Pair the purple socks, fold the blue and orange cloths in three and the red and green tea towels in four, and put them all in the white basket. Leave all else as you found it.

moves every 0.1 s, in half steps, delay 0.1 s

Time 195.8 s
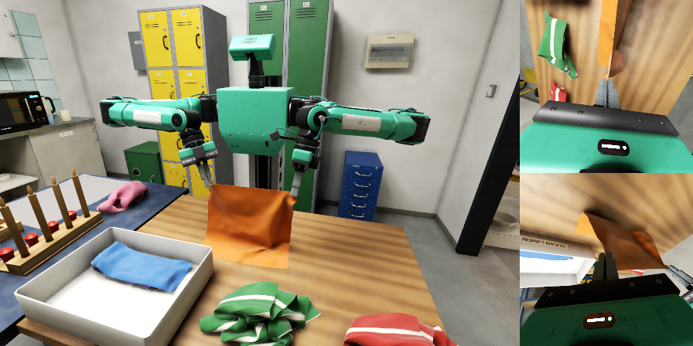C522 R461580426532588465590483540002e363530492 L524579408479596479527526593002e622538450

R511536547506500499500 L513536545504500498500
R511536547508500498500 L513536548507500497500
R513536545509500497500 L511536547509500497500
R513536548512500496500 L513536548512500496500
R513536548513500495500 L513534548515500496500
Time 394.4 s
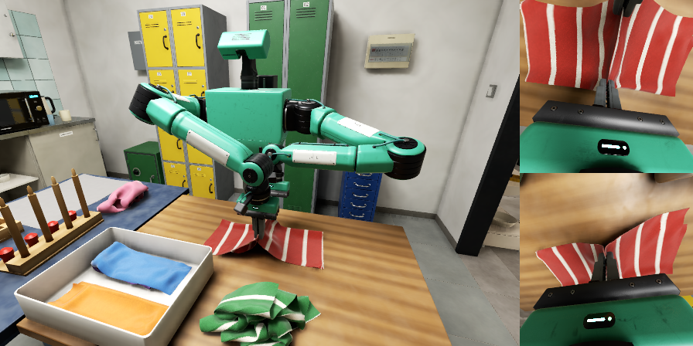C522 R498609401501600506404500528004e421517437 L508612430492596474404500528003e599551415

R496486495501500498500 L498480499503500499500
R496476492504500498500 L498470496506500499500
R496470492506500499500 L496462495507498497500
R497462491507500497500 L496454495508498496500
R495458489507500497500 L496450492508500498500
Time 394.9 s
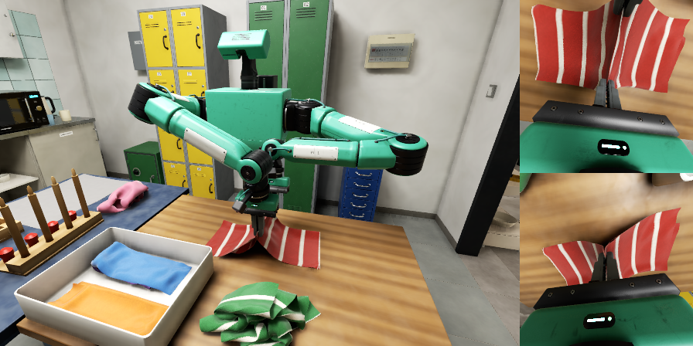C522 R498605399502600508404500528004e421516437 L507606429493597476404500528003e600548415

R494452488507500497500 L496448492508500498500
R494448491506500499500 L497448493507500497500
R494446491506500499500 L496448495504500498500e499468497
R496446492 L496448495504500498500e499466497
R496446492503500499500 L496448495506500499500
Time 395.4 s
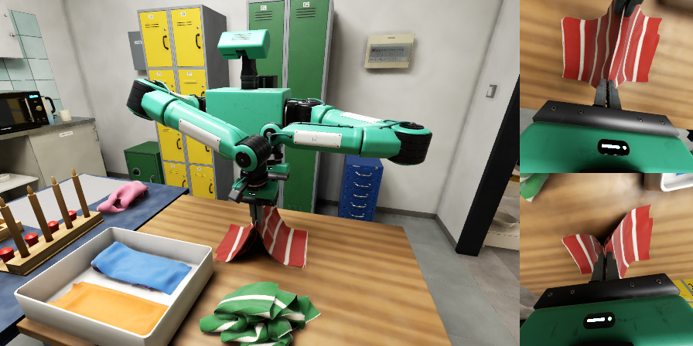C522 R497593397504599515404500528004e420513438 L507593426495598482404500528003e600540414

R495446494504500498500 L497448498506500499500
R494442491 L496448495
R493444493503500499500 L495448497502500497500
R495444494 L497448498
R496444492 L496448495
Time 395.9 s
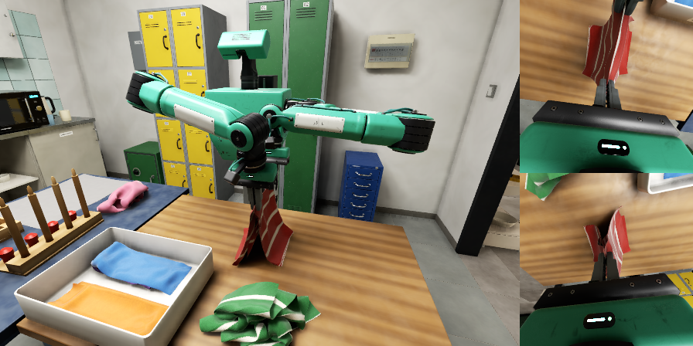C522 R496579394505598518404500528004e419508439 L506579424495599485404500528003e599532413

R494444491 L495448494
R490446486497500501500 L492448490500500500500
R484450481493500503500 L486452485496500502500
R480452476491500503500 L480454479492500502500
R475456473489500502500 L477458477489500502500e482472495
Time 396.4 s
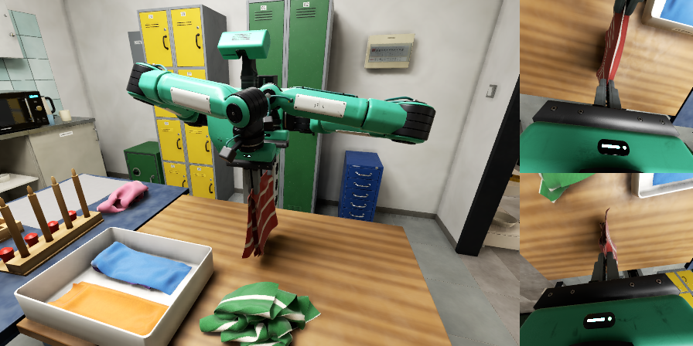C522 R495566391505599516404500528004e420503441 L504566420495599485404499528003e597526413

R472460471489500502500 L474462475491500503500
R472468474491500503500 L474470477492500502500
R475474476493500503500 L478476480494500501500
R481480482493500503500 L483484486494500501500
R485486487 L487488491
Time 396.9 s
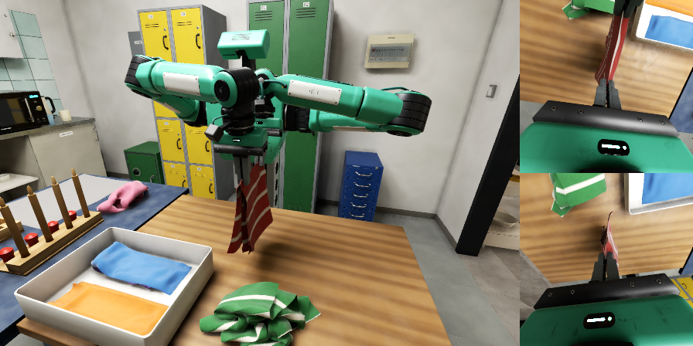C522 R488557383503600509404500528004e419498443 L498556413493597477404500528003e591520411

R492492494 L492492497497500501500
hold
hold
R497498501
hold
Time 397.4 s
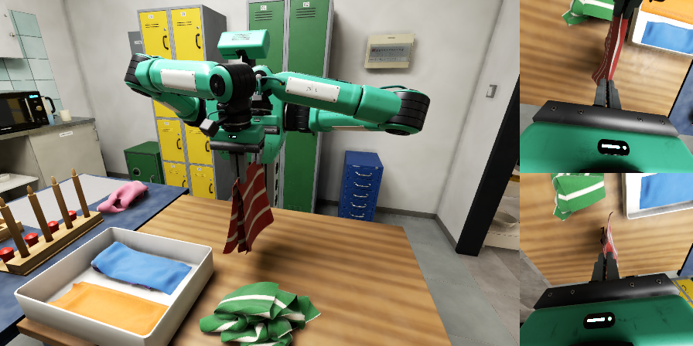C522 R487555382502600508404500528004e419498443 L497555411493597475404500528003e591519411

hold
hold
hold
hold
hold
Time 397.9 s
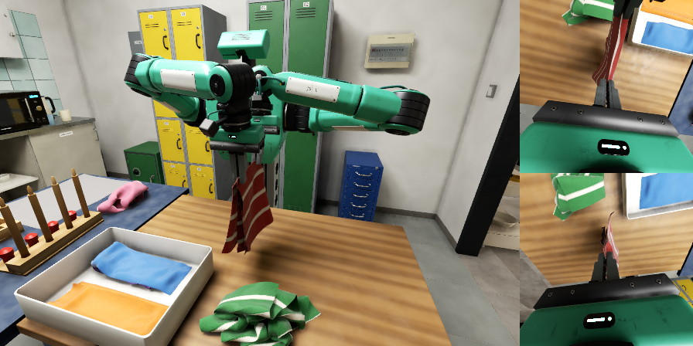C522 R487555382502600508404500528004e419498443 L497555411493597475404500528003e591519411

hold
hold
hold
hold
hold
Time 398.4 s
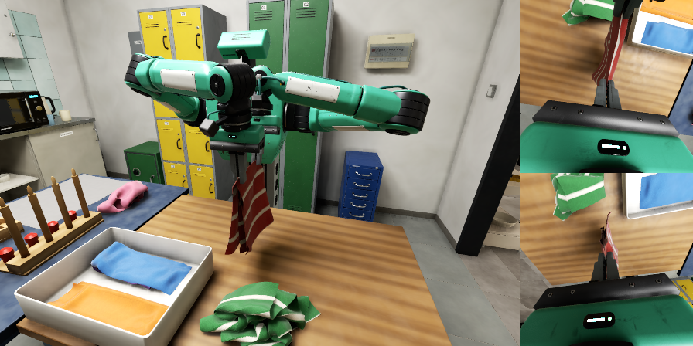C522 R487555382502600508404500528004e419498443 L497555411493597475404500528003e591519411

hold
hold
hold
hold
hold
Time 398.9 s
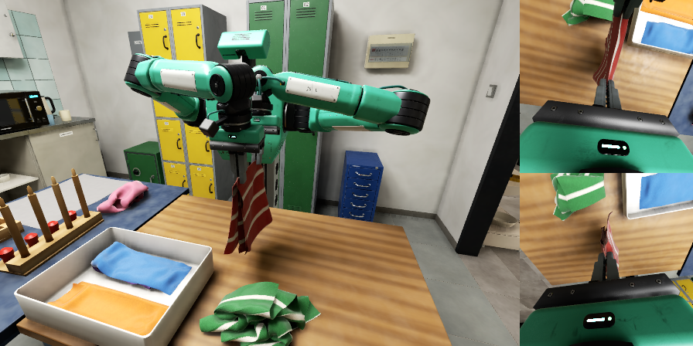C522 R487555382502600508404500528004e419498443 L497555411493597475404500528003e591519411

hold
hold
hold
R494498505 L495500511
R491498513 L493500517501500498500
R487498523501500498500 L489502526503500499500
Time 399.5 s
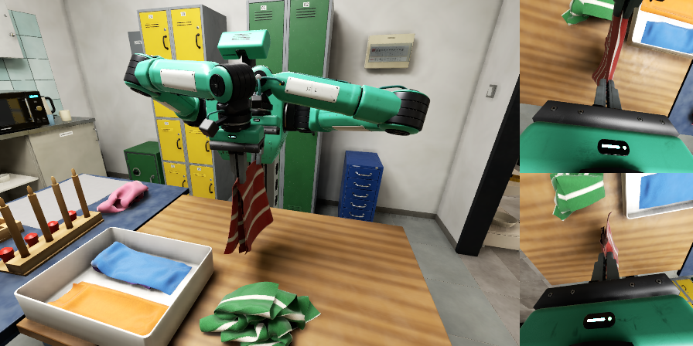C522 R487556383502600508404500528004e417497443 L496556412493597475404500528003e590519410

R482500529 L485502533504500498500
R481504535503500499500 L481506538504500498500
R477504537503500499500 L479508541504500498500
R477506537504500498500e470494508 L477510540506500499500
R476508535504500498500 L477510537506500499500
